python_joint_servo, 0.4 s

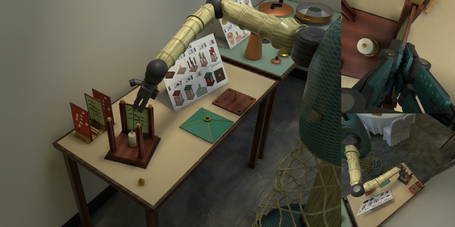R joints 90 80 75 115 59 72 83, 667 -551 208, 31 -26 -91, -66 -75 -1, 3. Torso joints 734. Base. Camera 1037 709 1222, -30 -72 -63, -92 39 -1
arm.servo_j([1.572, 1.401, 1.317, 2.001, 1.036, 1.260, 1.449])
arm.gripper.move(0.003)
torso.move(0.734)
base.move(0.000, 0.000, 0.000)

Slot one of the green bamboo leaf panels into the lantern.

arm.servo_j([1.572, 1.399, 1.315, 2.002, 1.030, 1.266, 1.451])
arm.gripper.move(0.025)
